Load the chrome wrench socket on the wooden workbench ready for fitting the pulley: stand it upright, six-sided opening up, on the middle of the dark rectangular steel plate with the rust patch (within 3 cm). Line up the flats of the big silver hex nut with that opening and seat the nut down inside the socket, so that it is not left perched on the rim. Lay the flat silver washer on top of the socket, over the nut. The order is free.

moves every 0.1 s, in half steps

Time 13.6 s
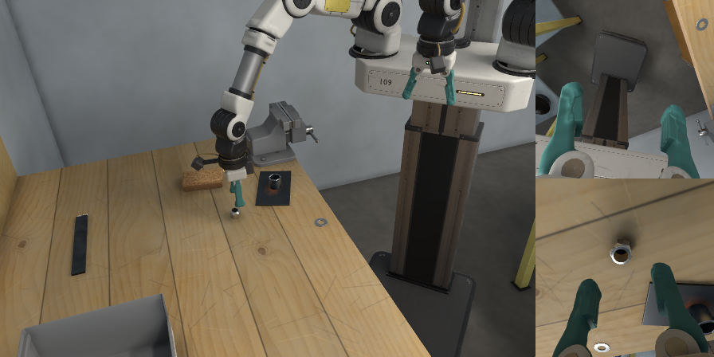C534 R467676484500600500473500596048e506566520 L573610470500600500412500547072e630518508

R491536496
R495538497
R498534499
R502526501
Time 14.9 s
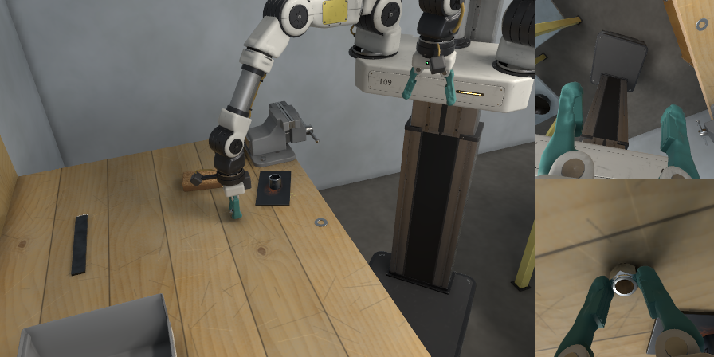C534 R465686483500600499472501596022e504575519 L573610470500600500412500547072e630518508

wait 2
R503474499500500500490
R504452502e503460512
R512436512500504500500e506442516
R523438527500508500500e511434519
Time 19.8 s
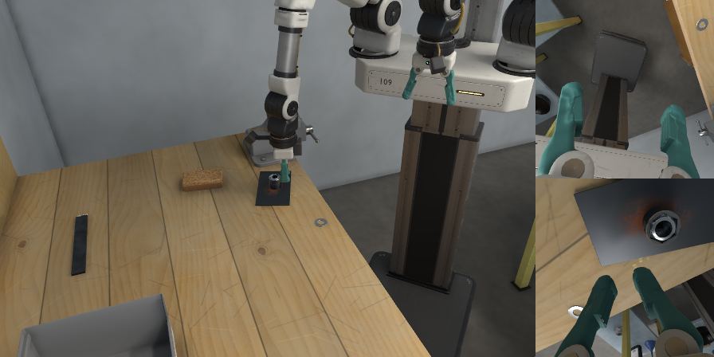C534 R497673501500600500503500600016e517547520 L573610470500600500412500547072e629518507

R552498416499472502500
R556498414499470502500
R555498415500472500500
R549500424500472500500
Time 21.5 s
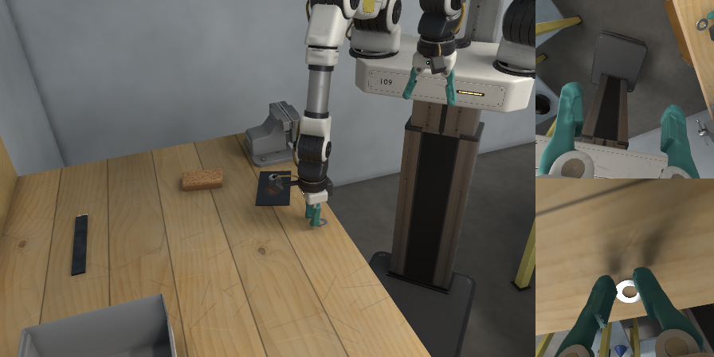C534 R513686472498600499471500596016e528563501 L573610470500600500412500547072e630518508

R500514500
R504508502
R505502503
R509500504
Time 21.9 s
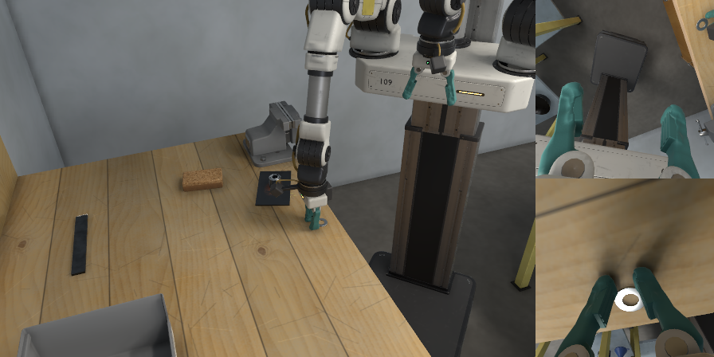C534 R513688472498600499471500596016e528564500 L573610470500600500412500547072e630518508

R517502506
R526502511
R531502510
R532502511
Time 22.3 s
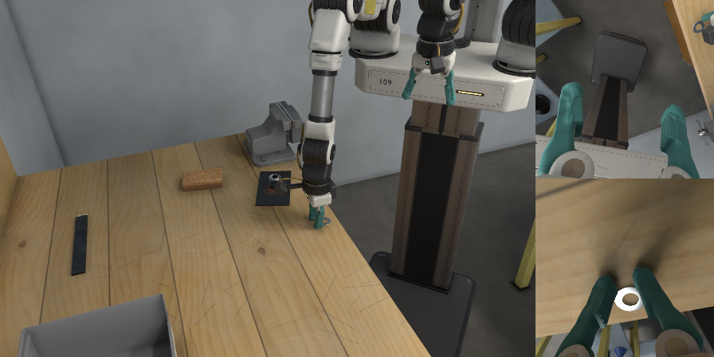C534 R516688473497600499471500596016e530563499 L572610470500600500412500547072e630518508

R532502511
R529502510
R519502507
hold
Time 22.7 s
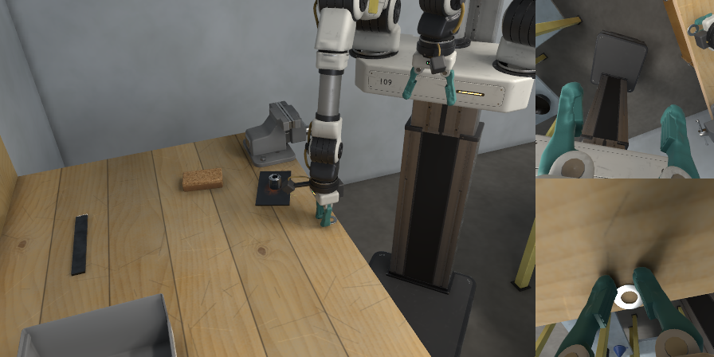C534 R520688474498600499471500596016e532563498 L573610470500600500412500547072e630518508

hold
hold
R512502503
R518502504
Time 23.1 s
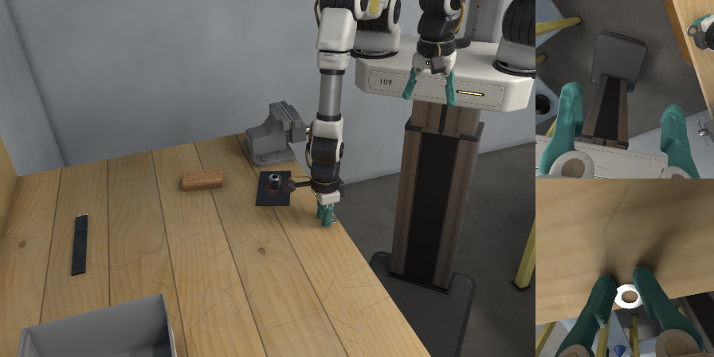C534 R521688474498600499471500596016e532562498 L573610470500600500412500547072e630518508

R522502506
R522502506
R517500506
R510500503500500500522
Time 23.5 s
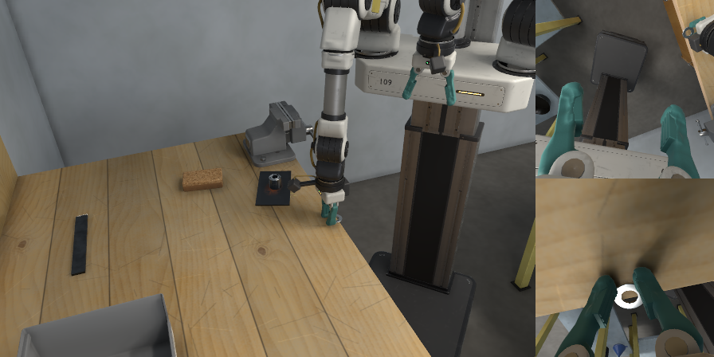C534 R523688475498600499471500596016e534562498 L573610470500600500412500547072e630518508

R502494501
R499488502501500498500
R507488504503500488500
R521490508507500477500
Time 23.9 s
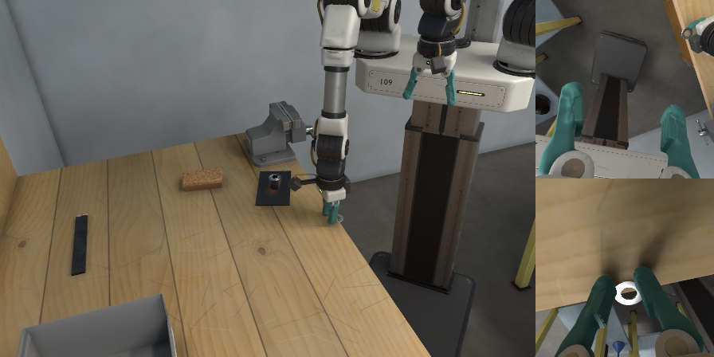C534 R524687475499600500471500596017e533561499 L573610470500600500412500547072e630518508

R524494510510500471500e435512533
R522496509509500469500e435520533
R521496508509500469500e440526531
R523496507510502467500
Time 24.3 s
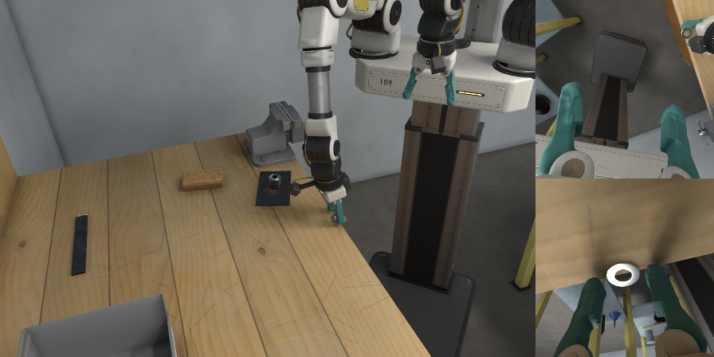C534 R529686477521598507471500596038e521564505 L573610470500600500412500547072e630518508

R524500510510500467500
R522504509508500470500
R513514504505500480500
R505524503
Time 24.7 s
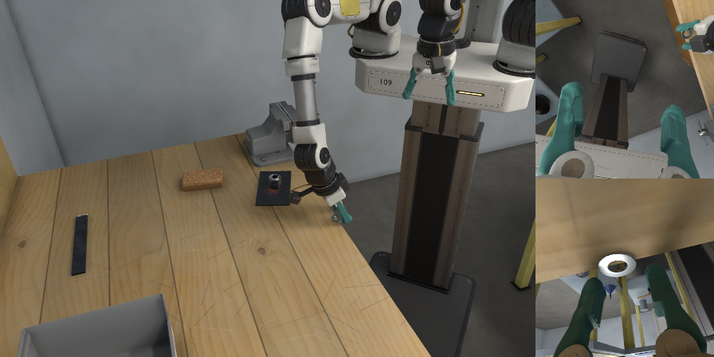C534 R533688478539591512471500596038e514571509 L573610470500600500412500547072e630518508

R502524501
R499520502
R500512500
hold
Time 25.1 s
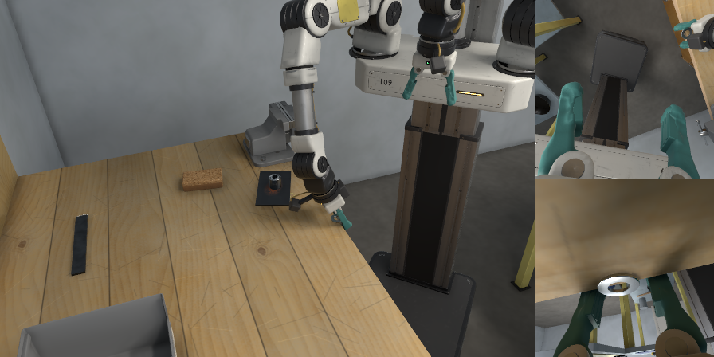C534 R533692478540591512471500596038e513575508 L573610470500600500412500547072e630518508

R500500500
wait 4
R502498501500500500483
hold
hold
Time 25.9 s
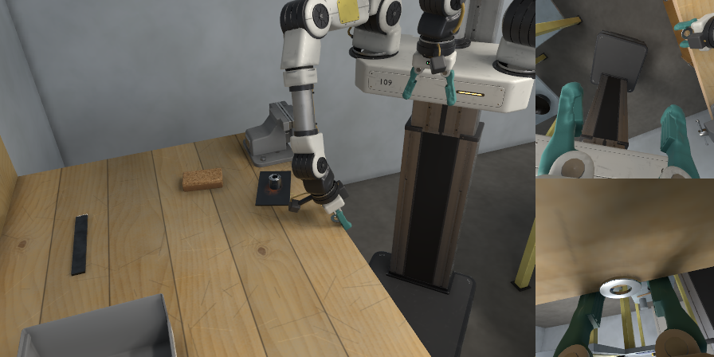C534 R532692478540591512471500596035e513575508 L573610470500600500412500547072e630518508

hold
hold
R502498501500500500496
hold
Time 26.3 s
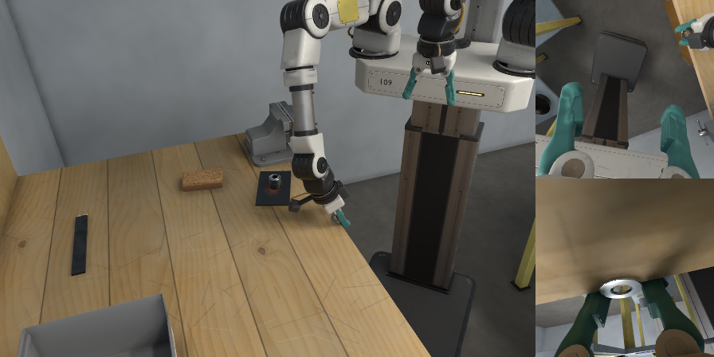C534 R532692478540591512471500596023e513575508 L573610470500600500412500547072e630518508

hold
R504474502
R504446502
R499420506
R493412514
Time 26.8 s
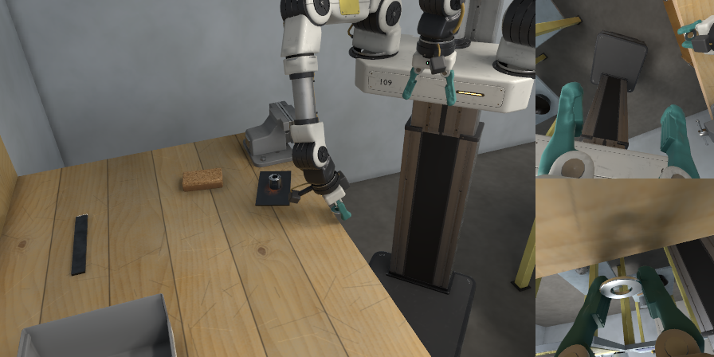C534 R532683478540591512471500596023e514567510 L573610470500600500412500547072e630518508

R471426537
R447454559
R430478575
R419492583
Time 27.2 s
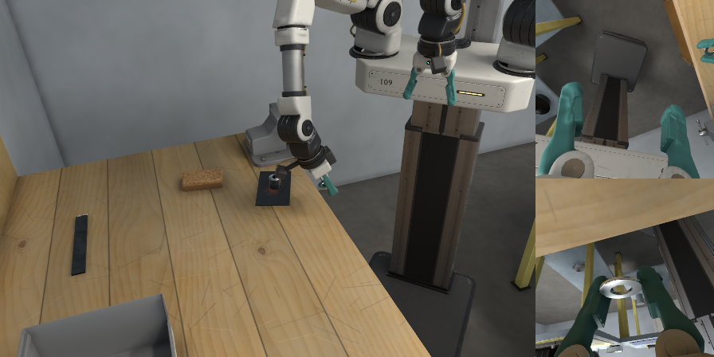C534 R525673486540591512471500596023e511557519 L573610470500600500412500547072e630518508

R421498584
R422498582
R430498575e474500549
R439498566e476506544
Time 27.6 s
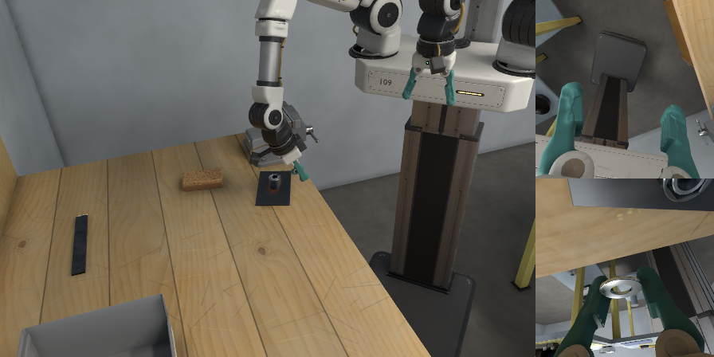C534 R507673504540591512471501596023e505556530 L573610470500600500412500547072e630518508

R449500553
R456504545
R470514534
R483520521
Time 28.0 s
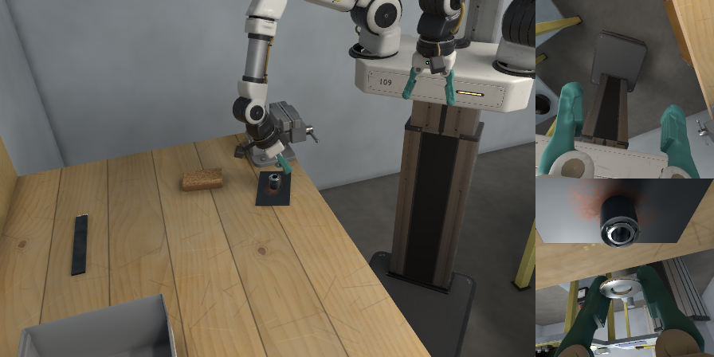C534 R498674514541591512471500596023e501558536 L573610470500600500412500547072e630518508

R494514508
hold
hold
R504498502
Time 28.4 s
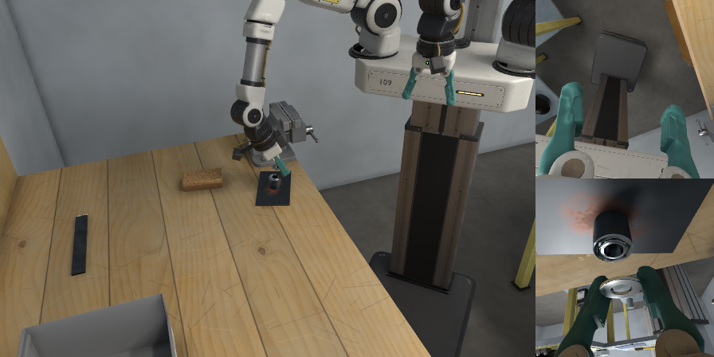C534 R497676515540591512471500596023e501559536 L573610470500600500412500547072e630518508

hold
hold
R500514500
R497530496
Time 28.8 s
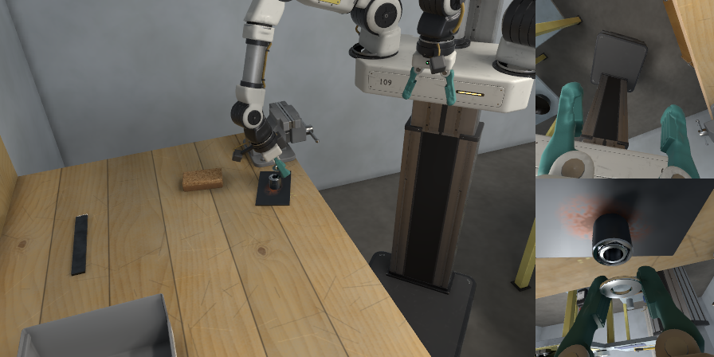C534 R497678515541591512471500596023e500560536 L573610470500600500412500547072e630518508

R497530496
R499520497
R500512500
R500508500499500502511
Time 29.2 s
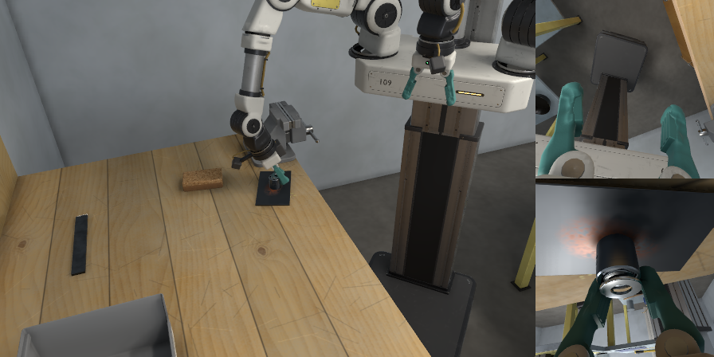C534 R496682514540591512471500596023e499565534 L572610470500600500412500547072e630518508

hold
hold
hold
hold
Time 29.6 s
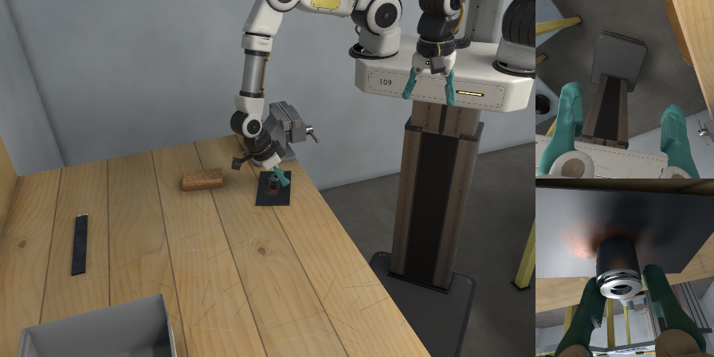C534 R496683514540591512471500596034e499566534 L573610470500600500412500547072e630518508

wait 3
R515498505
R527498509500500500480
R523498507
hold
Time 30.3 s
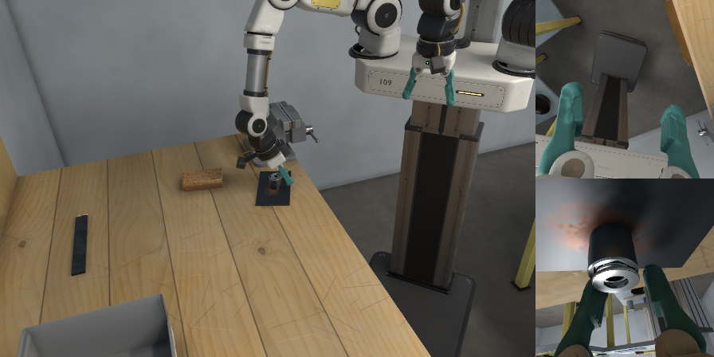C534 R499683515540591512471500596034e499564534 L573610470500600500412500547072e630518508

hold
hold
hold
R502498501
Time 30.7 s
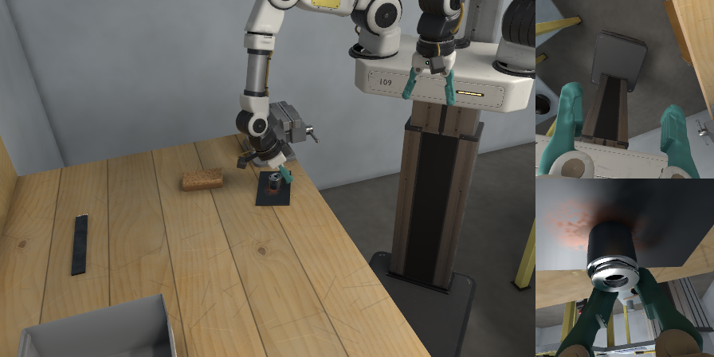C534 R499683515540591512471500596014e499564534 L572610470500600500412500547072e630518508

R498498499
R492498498
R492498498
R495498497
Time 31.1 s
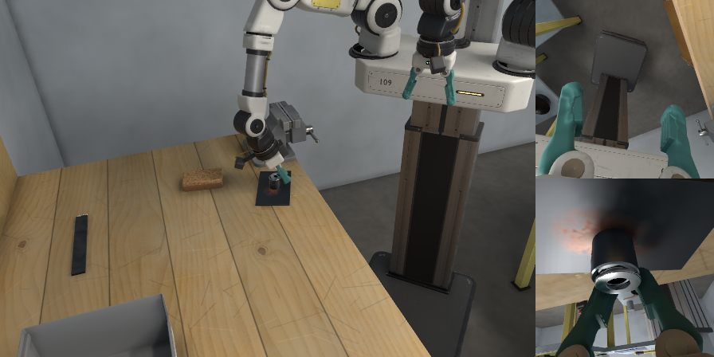C534 R498683515540591512471500596014e499565534 L573610470500600500412500547072e630518508

R498498499
hold
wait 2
R502498501500500500530
hold
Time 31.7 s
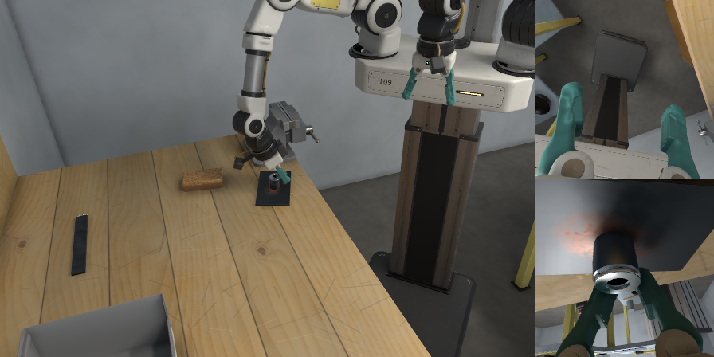C534 R497683515540591512471500596014e499565534 L573610470500600500412500547072e630518508

hold
hold
hold
hold
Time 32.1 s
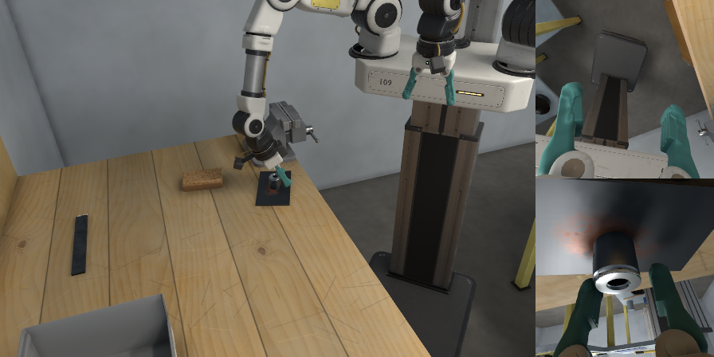C534 R497683515540591512471500596044e499565534 L573610470500600500412500547072e630518508

R502488501
R502470501
R498452499
R495436497
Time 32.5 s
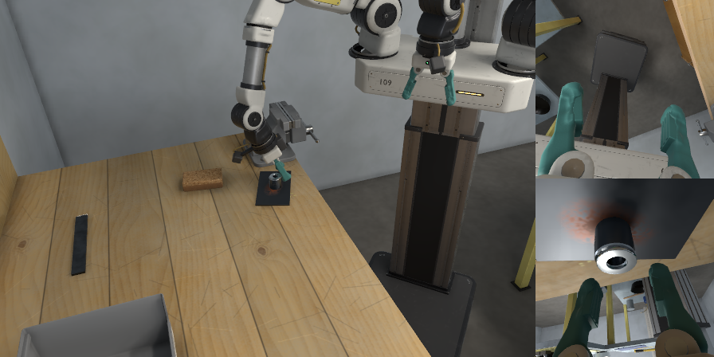C534 R497677514540591512471500596044e500561535 L573610470500600500412500547072e630518508

R490432497
R487436496
R487448496
R488460497
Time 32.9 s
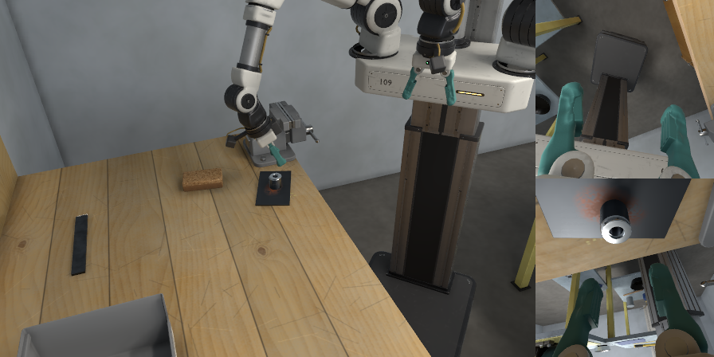C534 R494665514540591512471500596044e504552537 L573610470500600500412500547072e630518508

R495474497
hold
hold
R502498501
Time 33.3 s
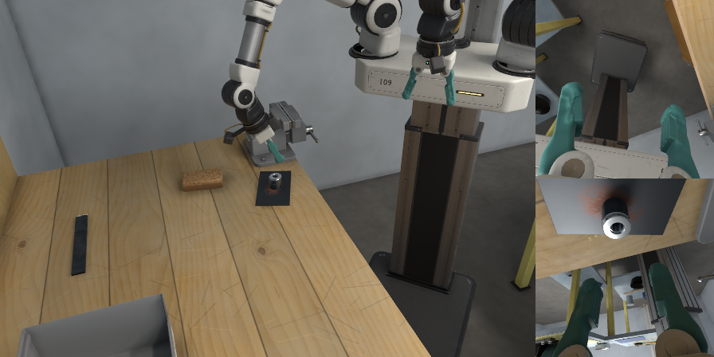C534 R493663513540591512471500596044e505551538 L573610470500600500412500547072e630518508

hold
hold
hold
hold
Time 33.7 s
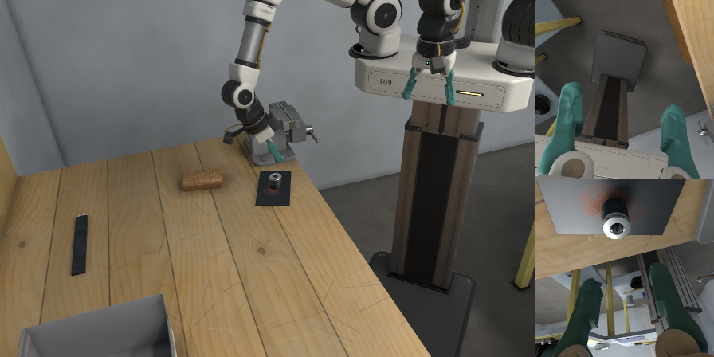C534 R493663513540591512471500596044e505551538 L573610470500600500412500547072e630518508

hold
hold
hold
hold
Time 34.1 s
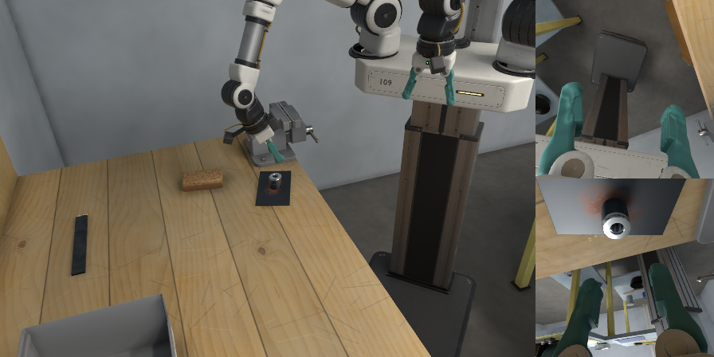C534 R493663513540591512471500596044e505551538 L573610470500600500412500547072e630518508

done
